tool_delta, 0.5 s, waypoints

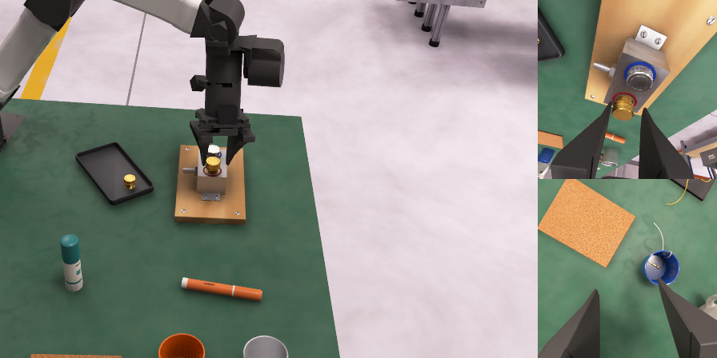R -228 669 336, 36 92 15, 69 -16 -71, 75. L -14 699 894, 5 94 -34, 97 3 23, 39. Camera 776, 7 63 77, 99 -11 0

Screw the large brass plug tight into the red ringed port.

L495499494472523393500
